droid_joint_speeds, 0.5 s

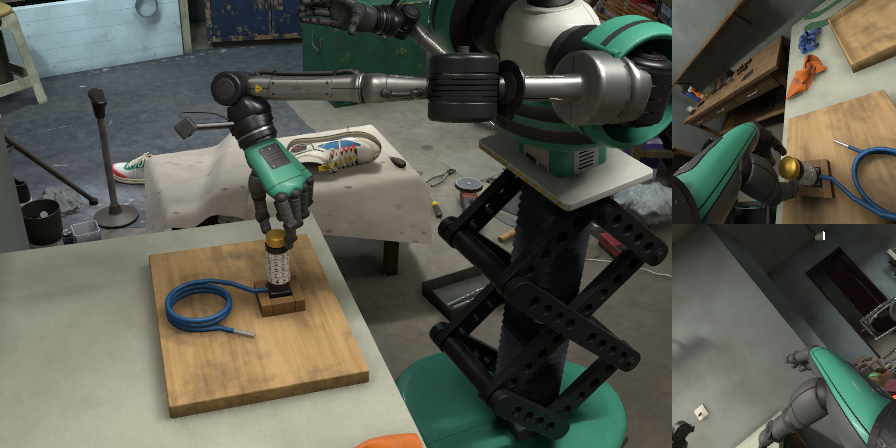R joints -25 -2 78 138 122 -56 12, 267 -433 1093, 77 63 0, 59 -72 35, 96, tips 15 -12 123, 21 106 124, 4 106 125, -13 107 122, -28 104 102. L joints 108 1 -110 47 91 -115 147, 583 102 951, -1 1 -100, 29 -96 -1, 24, tips 15 -20 125, 15 -74 125, 6 -43 74, -10 -40 66, -21 -39 59. Torso joints 224. Base. Camera 920 1068 1583, -35 -78 -52, -91 41 0

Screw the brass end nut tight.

[0.00, 0.00, 0.00, 0.00, 0.00, 0.00, 0.00, 0.00, 0.000, 0.000, 0.000, 0.000, 0.000, 0.000, 0.000, 0.000, 0.000, 0.000, 0.000, 0.000, 0.000, 0.000, 0.000, 0.02, -0.12, -0.19, -0.21, 0.23, 0.00, 0.06, 0.75, 0.000, 0.000, 0.000, 0.000, 0.000, 0.000, 0.000, 0.000, 0.000, 0.000, 0.000, 0.000, 0.000, 0.000, 0.000, 0.000, 0.000, 0.000, 0.000]
